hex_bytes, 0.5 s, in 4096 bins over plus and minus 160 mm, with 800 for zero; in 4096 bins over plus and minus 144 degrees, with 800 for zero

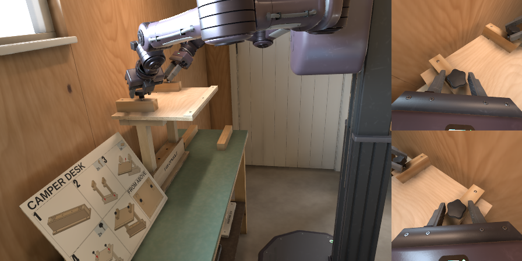R -140 225 1199, -66 66 -37, -49 0 87, 50. L -209 224 951, -37 66 66, 87 0 49, 51. Base. Camera 609, -3 37 93, 100 9 0

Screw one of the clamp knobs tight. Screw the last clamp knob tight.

7FD8017FC7FE6F17FF8AB7FB80A7F07FE6F28008A5800800800
